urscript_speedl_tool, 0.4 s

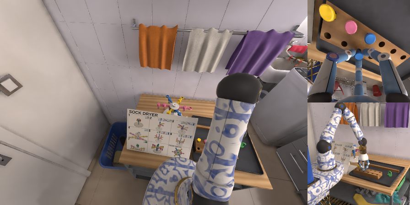R 387 731 253, -1 100 0, 98 1 -20, 21, tips 0 -18 147, 16 9 147, -17 9 147. Base. Camera 797, 0 74 67, 100 0 0

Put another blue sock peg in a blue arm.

speedl(in_tool([-0.002, 0.000, -0.062, 0.00, 0.00, 0.00]), a=5)
rq_move(248)
set_thumb([0.000, 0.016, -0.007])
set_index([-0.020, -0.010, -0.010])
set_middle([0.020, -0.010, -0.011])
set_base([0.000, 0.000, 0.000])
